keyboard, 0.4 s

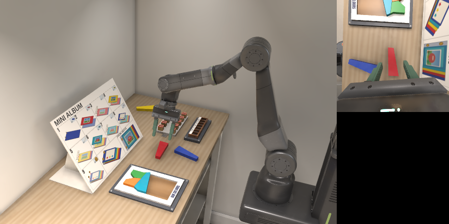R 11 824 1286, -15 95 -29, -97 -8 25, 59. Base. Camera 906, 2 48 87, 100 -5 0

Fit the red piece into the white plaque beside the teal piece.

> d2 f23 w11 k1 l3
